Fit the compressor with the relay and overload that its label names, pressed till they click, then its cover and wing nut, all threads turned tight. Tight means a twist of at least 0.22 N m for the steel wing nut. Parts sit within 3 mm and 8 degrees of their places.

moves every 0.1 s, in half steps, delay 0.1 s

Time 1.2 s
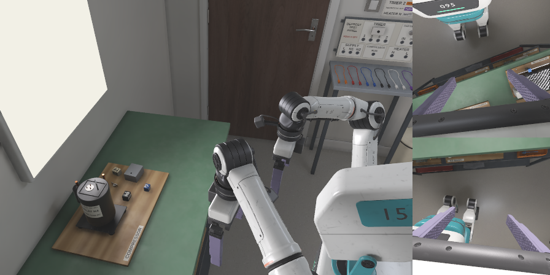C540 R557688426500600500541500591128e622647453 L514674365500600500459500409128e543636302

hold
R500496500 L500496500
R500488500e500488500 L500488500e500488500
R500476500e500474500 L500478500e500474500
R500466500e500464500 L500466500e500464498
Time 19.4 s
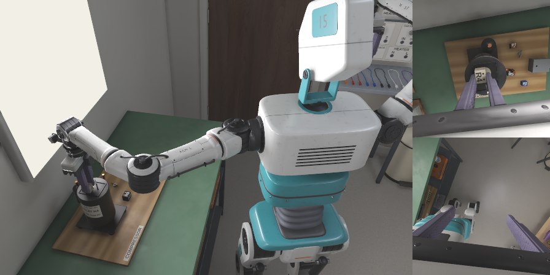C540 R630642523500600500599500510128e686602482 L397722448498600501522500598024e458660404

L502498500
L502496500
hold
hold
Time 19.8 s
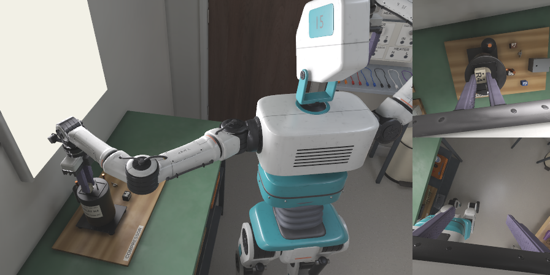C540 R629642523500600500599500510128e686602482 L397722448499600501522499598024e459659404

L502498500499500498510
L502500500
hold
hold
hold
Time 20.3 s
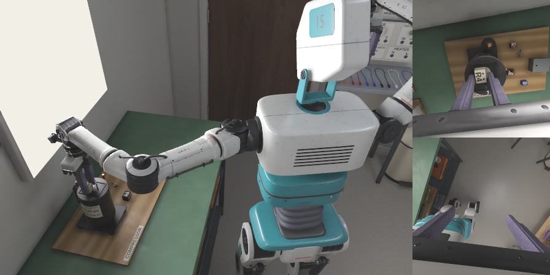C540 R629642523500600500599500510128e686602482 L397722448499600500522500598034e459659404

L500498500
L500482500
L499464504500506500500
L495454528500530500500e487498521
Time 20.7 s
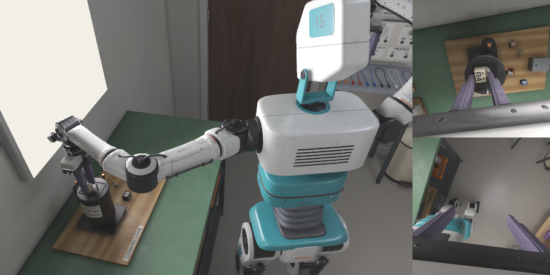C540 R629642523500600500599500510128e686602482 L397719448500600500522500597034e458658405

L490456557500558500503e473498545
L484476583498584500500e466498564
L481498594498600500506e463504577
L483516588500608500500e471506569
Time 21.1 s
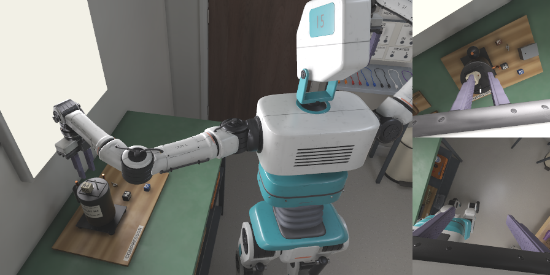C540 R629642523500600500599500510128e686602482 L394712462500600500567500575034e451658418

L487532571500610500500e481506555
L492546551500608502500e487504538
L493558537501608502504e493506521
L493566527502610500500e496508516
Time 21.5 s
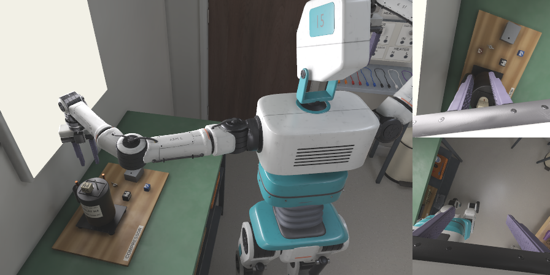C540 R629642523500600500599500510128e686602482 L392720476500600499600500502044e448659427

L494568523502610500500
L496568524500610500500
L496568524500608500504
L496568526500608500500
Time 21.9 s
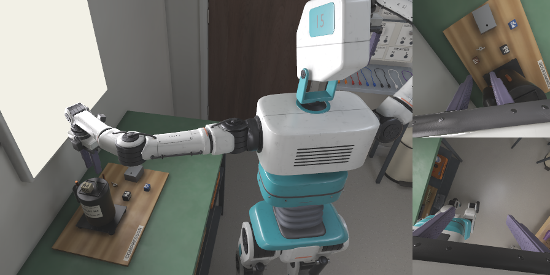C540 R629642523500600500599500510128e686602482 L391735482500600500568500427048e446661433

L494568523500608500500
L495568519500600500500
L496566517501586502500
L497552512501554502500
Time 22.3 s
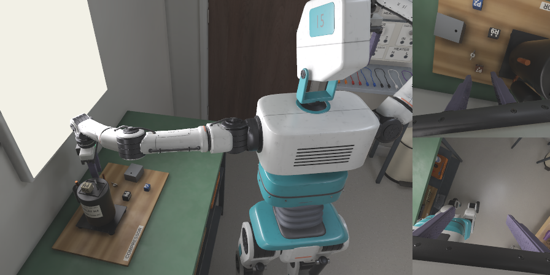C540 R629642523500600500599500510128e686602482 L389751486500600500498500400048e445663441

L499536506500524500503
L500520502
L500508500
hold
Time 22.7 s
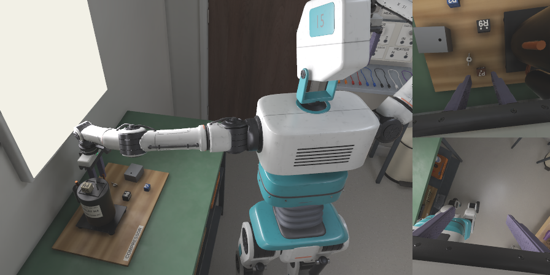C540 R629642523500600500599500510128e686602482 L389758487500600500480500402051e445665444

hold
hold
hold
L500518500500500500493
L500538500500502500487
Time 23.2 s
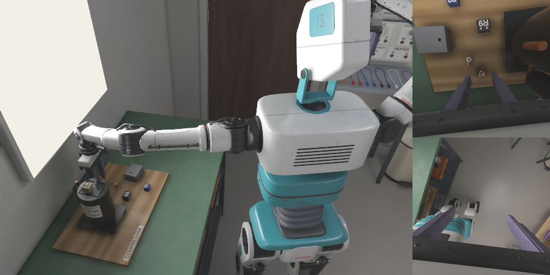C540 R629642523500600500599500510128e686602482 L389759487500600500480500402051e445665445

L500546500
L498542500
L500526500
L500512500
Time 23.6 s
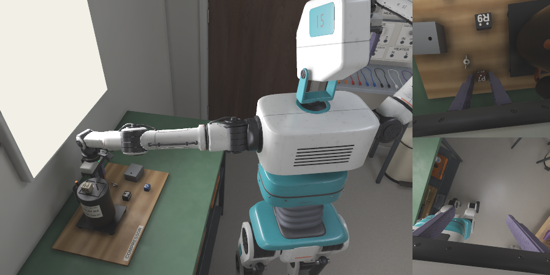C540 R629642523500600500599500510128e686602482 L389768488500600500479500402038e445668449

hold
hold
L500500500500500500477
hold
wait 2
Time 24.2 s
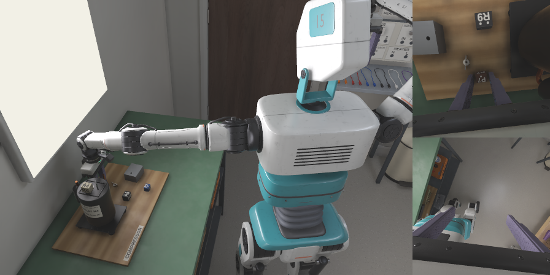C540 R629642523500600500599500510128e686602482 L389768488500600500479500402036e445668449

hold
hold
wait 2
L500482498500498500500
L501460496500492500500
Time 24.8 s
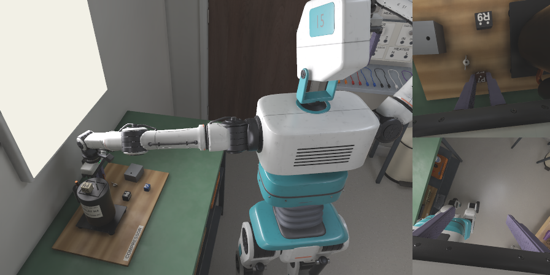C540 R629642523500600500599500510128e686602482 L389768487500600500479500402025e445668448

L502436490500468500500
L505420481500442500500
L507412473500418500500
L507410469500402500500e509482438
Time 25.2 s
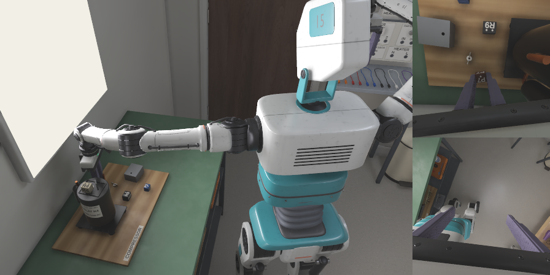C540 R629642523500600500599500510128e686602482 L390753484499600500511500401025e446662437

L508410467500396498500e509492445
L508410465500396498500
L508412465500396498500
L508414467500396500500
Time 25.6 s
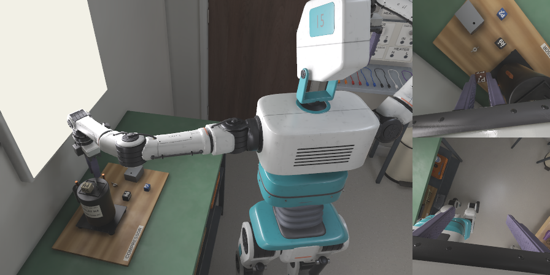C540 R629642523500600500599500510128e686602482 L392732477500600500578500437025e448659426

L507422469500396500500
L507434471500394498500e507492481
L507454473500394498500e503498486
L506472477500396500500e506500483
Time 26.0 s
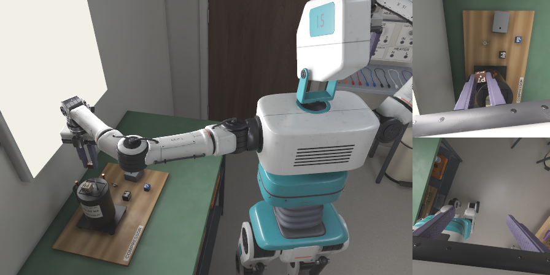C540 R629642523500600500599500510128e686602482 L393716470500600501599500512025e450657421

L505486479500396500500e503498486
L505494481500396500500e506498485
L504500483500396500500
L504502483500396500500
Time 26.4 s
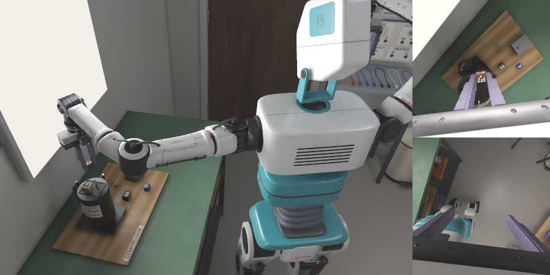C540 R629642523500600500599500510128e686602482 L394713465499600500561500579025e452657417

L504500483500396498500
L505500481500394500500e508498485
L505500481500394500500e508504483
L504500483500396500500e508502485
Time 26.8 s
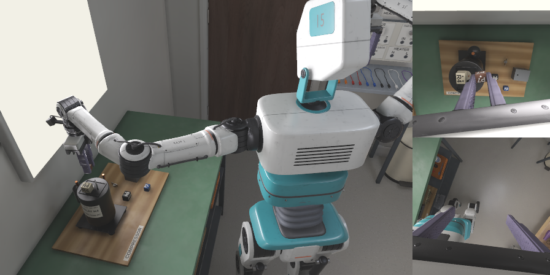C540 R629642523500600500599500510128e686602482 L395714461500600500485500599025e453656414

L502500482500396500500e507496487
L504500483500398500500e505498489
L504500484500406500500e507498487
L504500484500416500500e504496491
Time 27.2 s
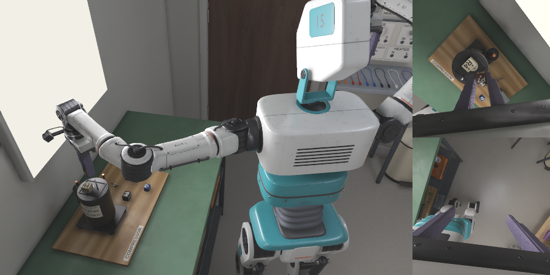C540 R629642523500600500599500510128e686602482 L396713458500600500420500560025e455656411

L503500488500440498500e503496495
L501500494500464500500e503502495
L500500498500482500500
L500500498500494500500
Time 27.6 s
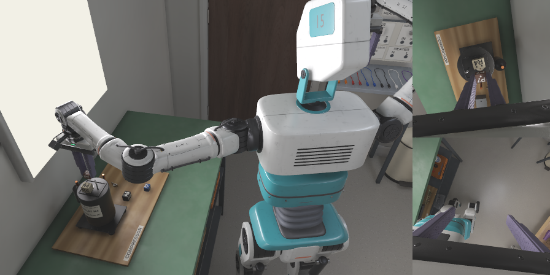C540 R629642523500600500599500510128e686602482 L397714456500600500403500525025e455656410

L500500498500498500500
hold
hold
L498510500
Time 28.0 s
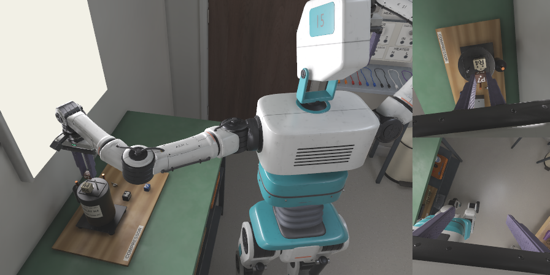C540 R629642523500600500599500510128e686602482 L397714455500600500403500523025e456656409

L498520500500498500500
L500522500
L500520498
L500520498
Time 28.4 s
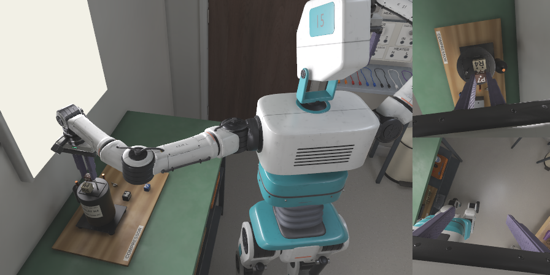C540 R629642523500600500599500510128e686602482 L397718455500600500402500522025e456656409

L498518500
L500514500
L500512500
L500512500
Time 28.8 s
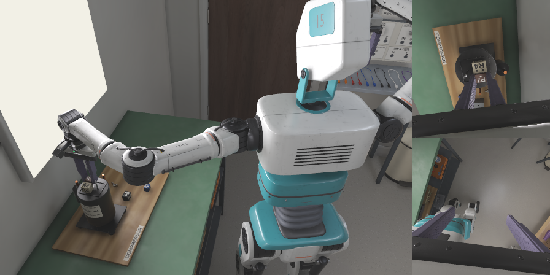C540 R629642523500600500599500510128e686602482 L396721455500600500403500522025e456657409

L500510500
L500510500
L500510500
hold
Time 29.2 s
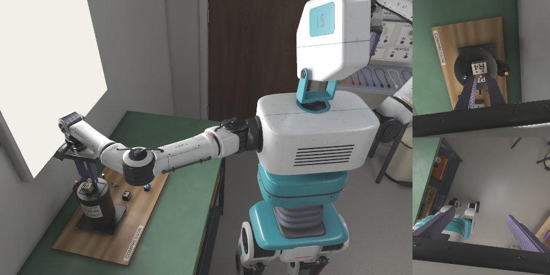C540 R629642523500600500599500510128e686602482 L396723455500600500402500522025e456657409

hold
hold
L500516500
L500526500
L500536500
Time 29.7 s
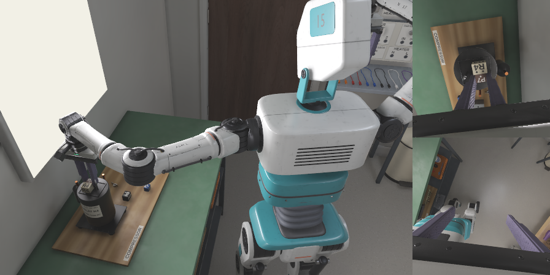C540 R630642523500600500599500510128e686602482 L396723455499600500402499522025e456657409

L500544500
L500546500
hold
L500534500
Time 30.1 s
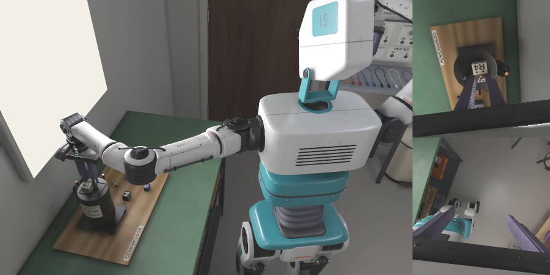C540 R631642523499600500599501510128e686602482 L397724455498600500402498522025e456657409

L500522500
L500508500
L500498500e498506501
L500496500
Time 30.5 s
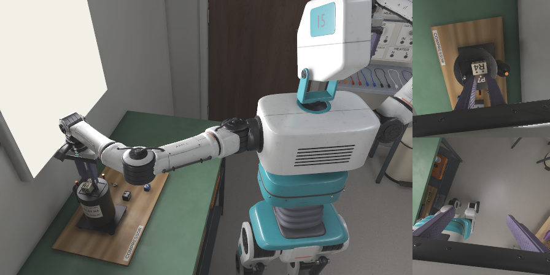C540 R629642523500600500599500510128e686602482 L396724455500600500402500522025e456657409

hold
hold
hold
L500498500500502500510
L500500500500502500509
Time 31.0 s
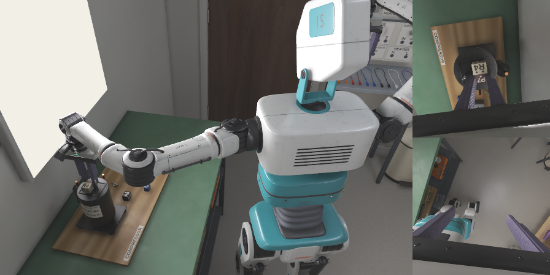C540 R629642523500600500599500510128e686602482 L396724455500600500402500522025e456657408

hold
hold
hold
L502498500
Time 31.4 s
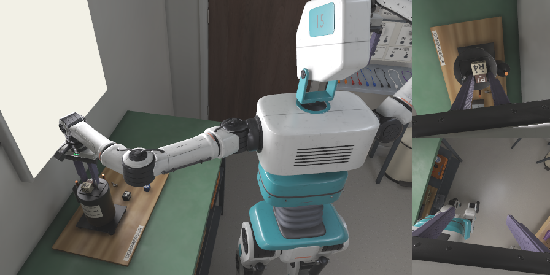C540 R629642523500600500599500510128e686602482 L396724455500600500403500523034e456657408

L502484500
L503468505500502500505
L513464530500512500500
L527472560500528500515
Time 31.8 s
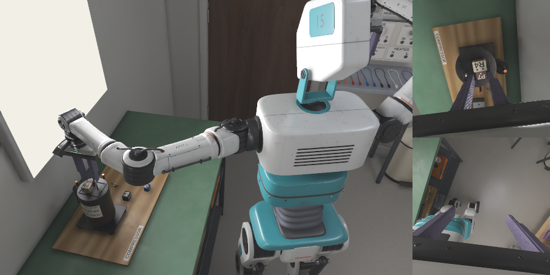C540 R629642523500600500599500510128e686602482 L398718458500600500404499527035e456656409

L536500581500548500500
L542530592500566500513
L542554590500578500500e478516542
L541566586500584500512
